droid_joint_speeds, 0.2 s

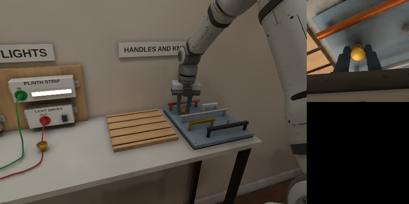R joints 22 33 99 0 48 -166, 570 -211 47, 0 0 -100, -59 -81 0, 28. Torso joints 464. Camera 96 317 412, 71 -55 -43, -60 -80 3

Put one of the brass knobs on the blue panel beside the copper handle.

[0.00, 0.02, 0.01, 0.00, -0.03, 0.00, 0.81, 0.000]
